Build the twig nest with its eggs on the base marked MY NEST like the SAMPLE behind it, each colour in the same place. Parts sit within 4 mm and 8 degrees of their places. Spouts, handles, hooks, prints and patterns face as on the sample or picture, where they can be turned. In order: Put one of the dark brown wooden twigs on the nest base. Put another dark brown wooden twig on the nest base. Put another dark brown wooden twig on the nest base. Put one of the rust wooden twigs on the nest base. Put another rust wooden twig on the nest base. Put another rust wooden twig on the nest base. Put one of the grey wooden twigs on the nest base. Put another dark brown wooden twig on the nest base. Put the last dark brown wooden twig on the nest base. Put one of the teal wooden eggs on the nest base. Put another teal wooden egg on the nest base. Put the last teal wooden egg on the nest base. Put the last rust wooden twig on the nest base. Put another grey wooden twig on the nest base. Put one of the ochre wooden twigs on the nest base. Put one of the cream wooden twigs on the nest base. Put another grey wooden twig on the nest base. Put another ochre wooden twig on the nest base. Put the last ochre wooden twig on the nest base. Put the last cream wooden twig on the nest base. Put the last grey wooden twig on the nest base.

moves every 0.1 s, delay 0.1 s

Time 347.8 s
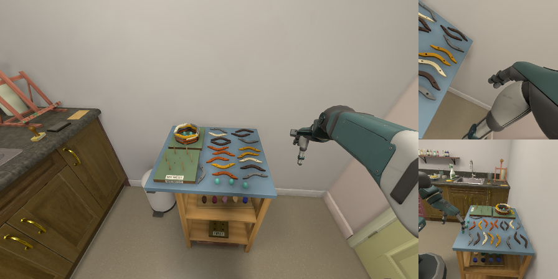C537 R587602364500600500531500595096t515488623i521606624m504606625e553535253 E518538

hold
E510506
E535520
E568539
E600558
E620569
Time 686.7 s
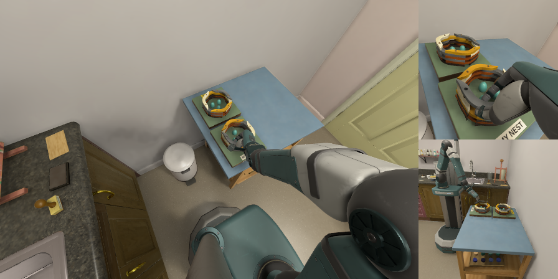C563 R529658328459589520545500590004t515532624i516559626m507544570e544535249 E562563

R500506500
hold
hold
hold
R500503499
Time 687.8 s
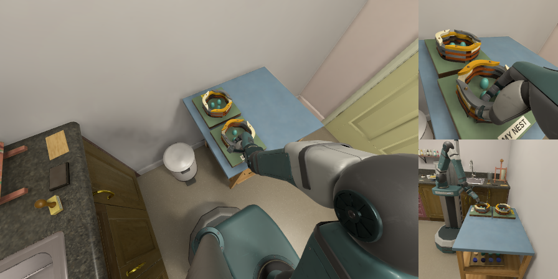C563 R529662328459589520544500590004t515532624i516559626m507544570e543537253 E562563

Rt500499500i500501500m500500501
Rt500497500i500503500m500500501
Rt500495500i500505500
Rt500493500i499508500m500500502
Rt500496500i499506500
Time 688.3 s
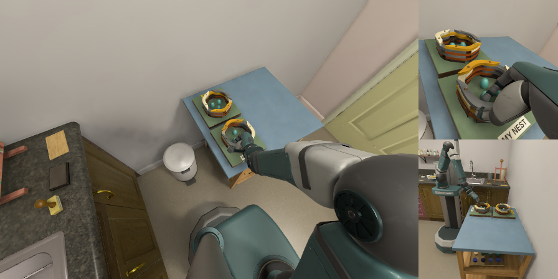C563 R529662328459589520544500590008t515530625i516562626m507544571e543537253 E562563

Rt500499500
Rm500500502
hold
R500499500
R500495500
R501489499
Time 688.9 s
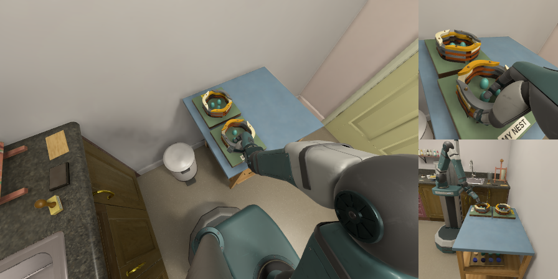C563 R529662328459589520544500590015t515526625i515568626m507544574e543537252 E562563

R503480498499501500500
R507472497498501499500
R514466493497502498500
R521463488495503498500
R526463486493504498500
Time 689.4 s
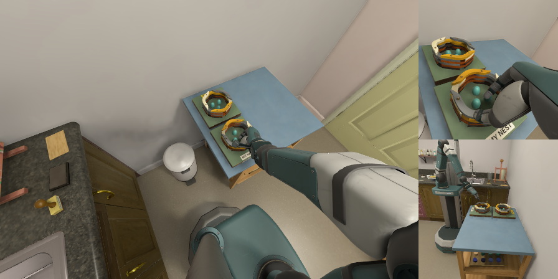C563 R533648326461590518547502588015t515526625i515568626m507544574e545531240 E562563

R527465485493504497500
R525469485493503497500
R521474486494503498500
R516481490495502499500
R510489494497501499500
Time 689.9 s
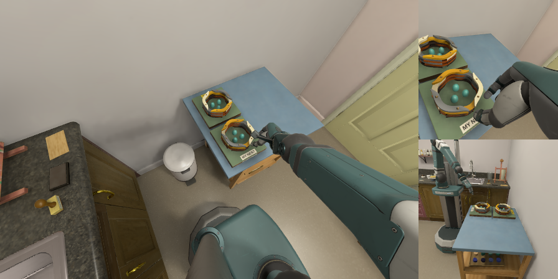C563 R545632318465593510552511585015t515526625i515568626m507544574e547526218 E562563

R505495498
hold
R501500500
hold
hold
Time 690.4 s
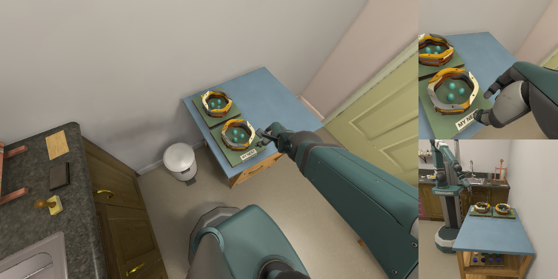C563 R547630317466594508553512584015t515526625i515568626m507544574e547526215 E562563

hold
hold
hold
hold
hold
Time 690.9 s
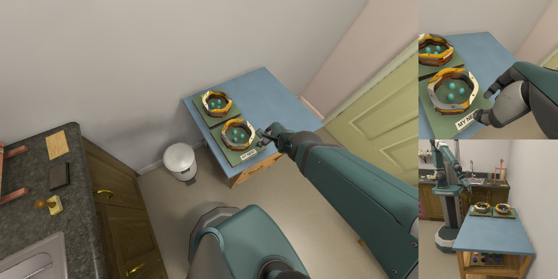C563 R547630317466594508553512584015t515526625i515568626m507544574e547526215 E562563

done
